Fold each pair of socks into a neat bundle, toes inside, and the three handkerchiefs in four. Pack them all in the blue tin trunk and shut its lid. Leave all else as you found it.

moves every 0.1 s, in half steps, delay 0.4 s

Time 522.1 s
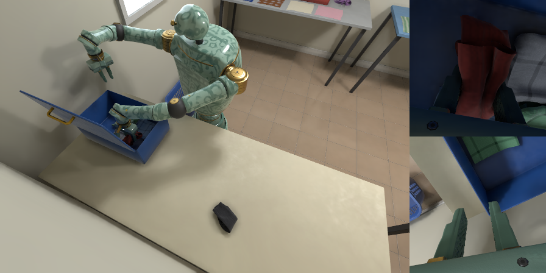C557 R369672456500600500436501424028e376641524 L398726392497600494409500542033e470657391

R501498502
hold
hold
L500500500
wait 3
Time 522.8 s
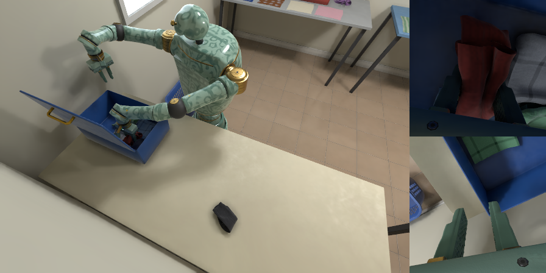C557 R369672456500600500436501424028e376641524 L398727392497600494409500542033e470658391

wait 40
L502502499
L502508499
L502512499
L500516497502500499500
L500516497
L500518497
L500518497
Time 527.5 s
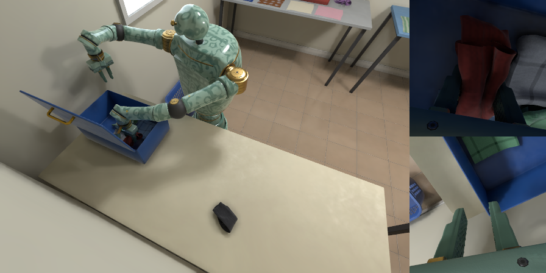C557 R369672456500600500436501424028e376641524 L398728392497600494409500542033e470659391

L500516497
L500516497501500502500
L500516497
L500514497
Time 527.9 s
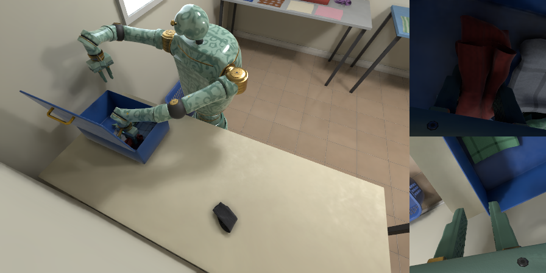C557 R369672456500600500436501424028e376641524 L398732391498600494409500542033e469661393

L499508498500500500500
L500504500
hold
hold
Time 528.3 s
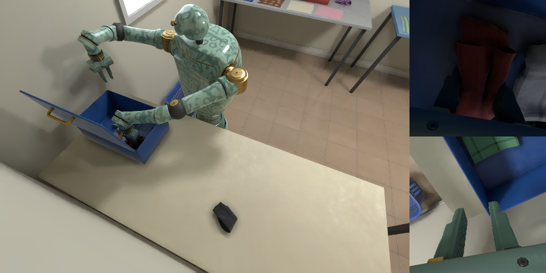C557 R369672456500600500436501424028e376641524 L398736391497600495409500542033e469663394

hold
hold
L500500500500500500539
L502498499
hold
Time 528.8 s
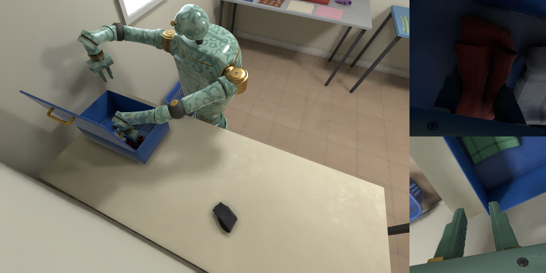C557 R369672456500600500436501424028e376641524 L397736391497600495409500542033e469664396

hold
hold
hold
L503498500
